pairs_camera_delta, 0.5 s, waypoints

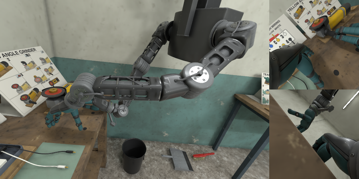R -277 73 638, -100 1 -1, 0 -65 -76, 18, tips 13 28 125, 24 59 125, 8 63 125, -10 42 56. L -273 143 509, -10 90 42, 97 18 -17, 96, tips 15 12 123, 21 -106 124, 4 -106 125, -13 -107 122. Base. Camera 427, 10 -90 -43

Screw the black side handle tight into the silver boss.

R: position x=+0 y=+0 z=+5 rotation rx=-2.4 ry=+1.7 rz=+0.0 grip=-15 thumb thumb_x=+6 thumb_y=+25 thumb_z=-9 index index_x=-2 index_y=-10 index_z=-4 middle middle_x=-2 middle_y=-12 middle_z=-5 ring ring_x=+0 ring_y=+0 ring_z=+0 | L: position x=+1 y=+0 z=+1 rotation rx=+0.1 ry=+0.0 rz=+0.0 | base forward=+0 left=+0 turn_left=+0.0
